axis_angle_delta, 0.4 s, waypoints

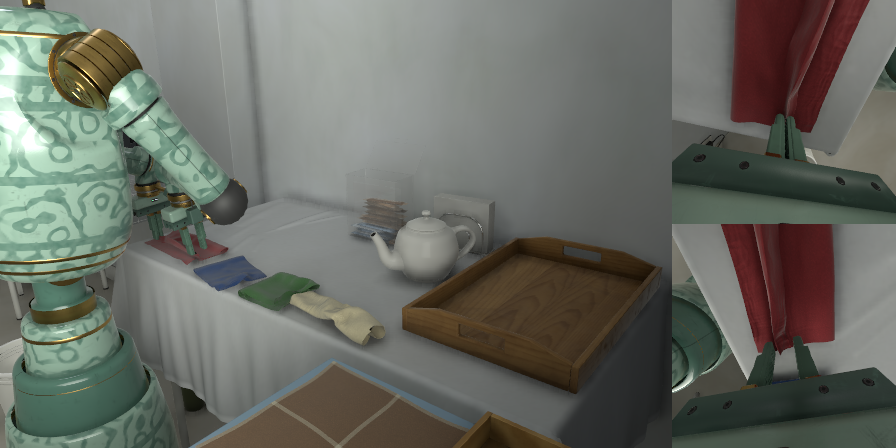R 330 2 34, 14 1 -99, 99 -1 14, 27. L 345 227 16, 6 0 -100, -100 0 -6, 2. Base. Camera -334 -1142 495, 68 66 -31, 69 -72 -5

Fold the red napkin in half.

right position: 0.6 0.4 0.3; rotation: 0.04 1.00 0.00 6.5; gripper: 5.6
left position: 0.0 0.0 0.0; rotation: 0.27 0.96 -0.07 0.2; gripper: 0.0
base: 0.0 0.0 0.0
